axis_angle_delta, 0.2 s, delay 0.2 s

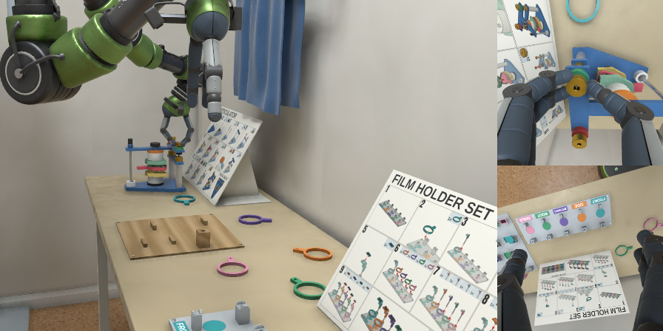R 301 -469 402, 0 1 -100, 14 99 0, 126, tips 0 -75 146, 12 74 147, -12 74 147. L 498 530 166, 4 -1 -100, -99 13 -4, 15, tips 0 14 144, 12 -17 146, -12 -18 146. Base. Camera 87 -1195 481, 35 91 -22, 93 -35 3

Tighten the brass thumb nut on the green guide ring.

right position: 0.0 0.0 0.0; rotation: 0.76 0.65 -0.02 0.1; thumb: 0.0 0.0 0.0; index: 0.0 0.0 0.0; middle: 0.0 0.0 0.0
left position: 0.1 0.2 -0.1; rotation: 0.01 0.01 -1.00 39.6; gripper: 0.0; thumb: 0.0 -2.2 -1.1; index: 0.0 1.9 -0.7; middle: 0.0 2.0 -0.8
base: 0.0 0.0 0.0
